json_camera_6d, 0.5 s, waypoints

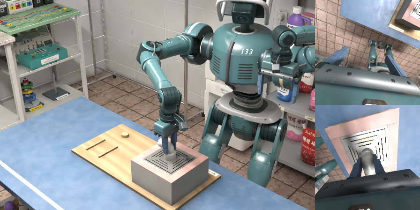R 43 154 1659, 2 87 48, -69 36 -63, 31. L 405 -35 1578, 2 88 48, -80 -27 53, 110. Base. Camera 1090, -2 -88 -48
{"right": {"position": [0.043, 0.154, 1.659], "rotation": [0.722, 0.322, -0.612, -0.691, 0.362, -0.626], "gripper": 0.031}, "left": {"position": [0.405, -0.035, 1.578], "rotation": [-0.595, 0.399, -0.698, -0.803, -0.271, 0.530], "gripper": 0.110}, "base": [0.000, 0.000, 0.000]}

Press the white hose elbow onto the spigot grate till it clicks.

{"right": {"position": [0.043, 0.155, 1.660], "rotation": [0.724, 0.323, -0.610, -0.690, 0.363, -0.626], "gripper": 0.058}, "left": {"position": [0.405, -0.035, 1.579], "rotation": [-0.595, 0.398, -0.698, -0.803, -0.271, 0.530], "gripper": 0.110}, "base": [0.000, 0.000, 0.000]}
